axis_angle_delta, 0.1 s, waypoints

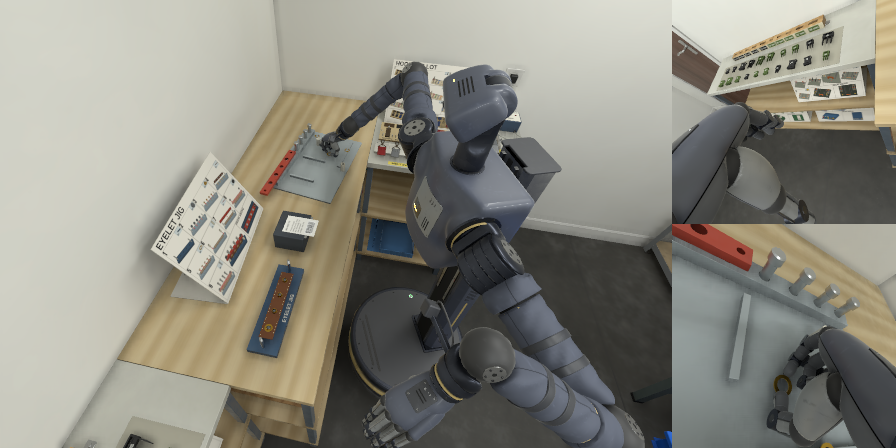R 261 -689 12, 0 0 -100, 63 -77 0, 9, tips 17 29 107, 18 63 108, 6 44 69, -10 41 61, -22 40 56. L 327 442 316, 0 0 -100, -97 -26 0, 96, tips 15 12 123, 21 -106 124, 4 -106 125, -13 -107 122, -28 -104 102. Base. Camera 475 560 990, -13 -64 -76, -98 17 2

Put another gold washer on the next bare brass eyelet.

right position: 0.0 0.0 1.1; gripper: 0.6; thumb: 0.0 0.1 -0.1; index: 0.0 -0.3 -0.1; middle: 0.0 0.0 0.1; ring: 0.1 -0.1 0.1; little: 0.1 -0.1 0.1
left position: 0.0 0.0 0.0
base: 0.0 0.0 0.0
